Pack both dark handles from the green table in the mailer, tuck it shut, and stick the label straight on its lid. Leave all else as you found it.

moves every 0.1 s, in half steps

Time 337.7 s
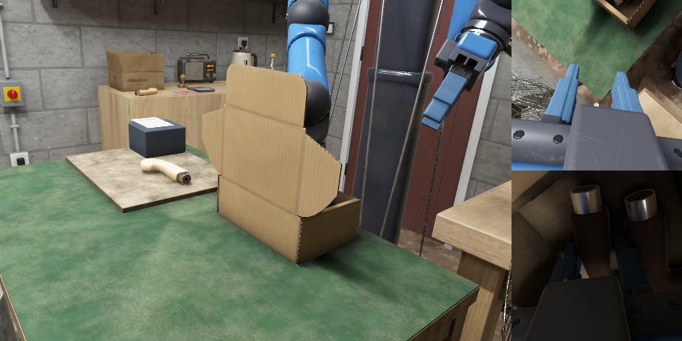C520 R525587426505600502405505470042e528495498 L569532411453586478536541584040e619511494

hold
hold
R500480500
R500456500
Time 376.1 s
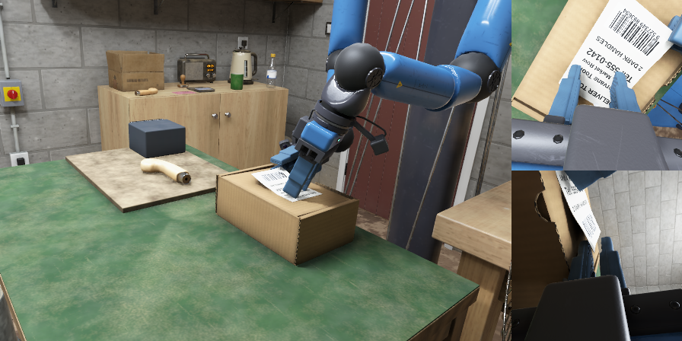C520 R513564444435511425493401492012e564523557 L520568422467594514545503589036e606517457

R508482560500500500505 L501508502
R498470572 L498500505
R488458583500500500514 L494490511
R482446586 L479488526
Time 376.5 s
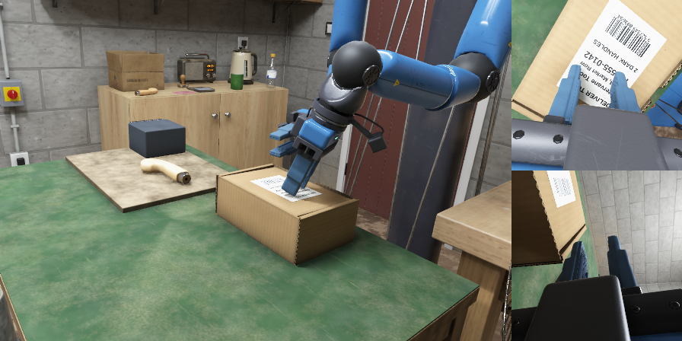C520 R512556461435512425492401492026e568521575 L518567424468594514544502590036e605518458

R480440580499500503504 L468494537
R484452559 L477508532
R489472535 L489518515
R495486513 L497514503
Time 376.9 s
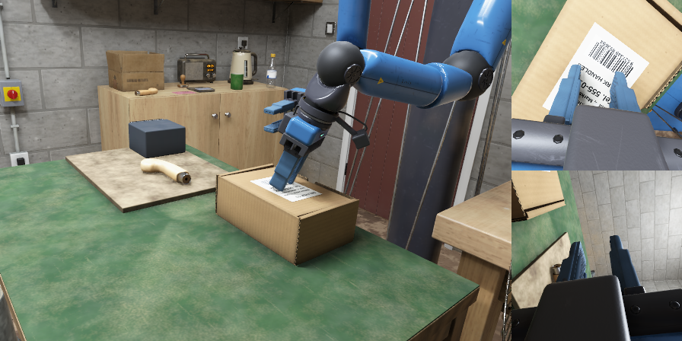C520 R509548472435511425493401492031e575517587 L514568429468594513545503589036e603517459

R499496503
L497500503
L491490510
R497500499 L477488527
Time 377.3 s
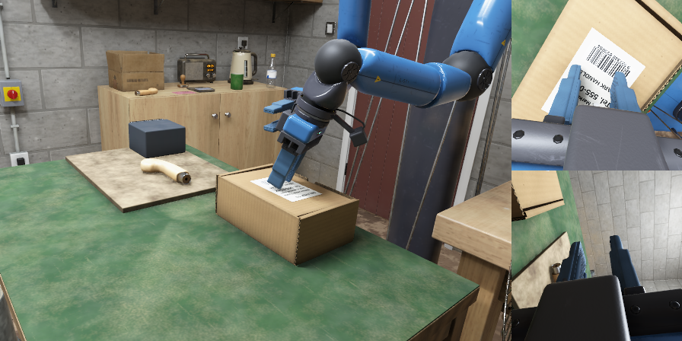C520 R508547472435510425493401492031e576517587 L512566431468594514545502589036e603517459

L471496538
L478508531
L488516514
L495512504
